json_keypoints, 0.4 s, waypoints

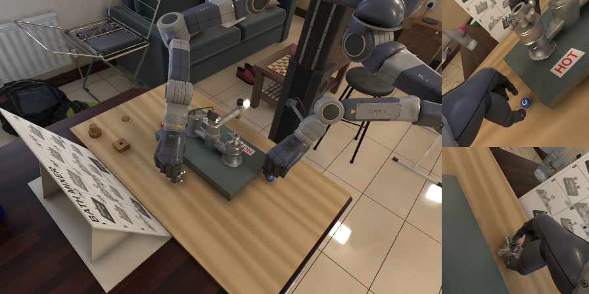R 621 0 41, 2 1 -100, 81 58 2, 21, tips 15 21 125, 16 72 126, 6 43 75, -10 40 66, -22 39 60. L 416 206 61, 2 -1 -100, -97 26 -2, 18, tips 15 -23 125, 15 -70 126, 6 -43 74, -10 -41 66, -22 -39 59. Base. Camera 938 414 713, -53 -43 -73, -68 72 7
{"right": {"points": [618.6, -1.5, 160.7, 603.6, -12.3, 40.3, 637.4, 11.7, 41.1], "thumb": [14.9, 21.4, 124.7], "index": [15.5, 72.3, 125.7], "middle": [6.3, 43.3, 74.6], "ring": [-9.9, 40.3, 66.3], "little": [-21.6, 39.0, 59.8]}, "left": {"points": [413.6, 206.3, 180.9, 397.3, 210.6, 60.6, 434.2, 200.6, 61.3], "thumb": [14.6, -23.3, 124.8], "index": [15.0, -69.9, 125.7], "middle": [6.4, -43.2, 74.4], "ring": [-9.7, -40.6, 65.6], "little": [-21.6, -39.3, 59.4]}, "base": [0.0, 0.0, 0.000]}

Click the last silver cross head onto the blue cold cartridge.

{"right": {"points": [618.6, -1.5, 161.0, 609.2, -8.4, 40.8, 631.9, 7.8, 41.3], "thumb": [14.9, 31.6, 124.7], "index": [14.8, 61.9, 125.8], "middle": [6.3, 43.3, 74.7], "ring": [-9.8, 40.9, 66.0], "little": [-21.3, 38.8, 59.7]}, "left": {"points": [413.6, 206.3, 180.9, 397.1, 210.6, 60.6, 434.3, 200.6, 61.3], "thumb": [14.5, -23.1, 124.8], "index": [14.7, -70.1, 125.8], "middle": [6.3, -43.2, 74.5], "ring": [-9.7, -40.5, 64.9], "little": [-21.4, -39.3, 59.1]}}
